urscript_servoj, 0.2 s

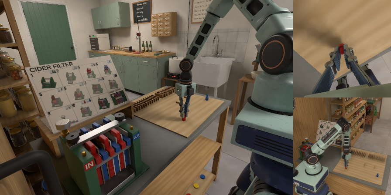R joints 44 48 27 118 -51 26 44, 414 -151 52, 0 0 -100, -37 -93 0, 11. Torso joints 445. Base. Camera 23 571 486, 63 -67 -38, -74 -67 -4
servoj([0.7717, 0.8363, 0.4653, 2.0666, -0.8858, 0.4480, 0.7651])
rq_move(234)
set_torso([0.445])
set_base([0.000, 0.000, 0.0000])

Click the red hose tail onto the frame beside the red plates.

servoj([0.7988, 0.7933, 0.5042, 2.0834, -0.8499, 0.4798, 0.7339])
rq_move(255)
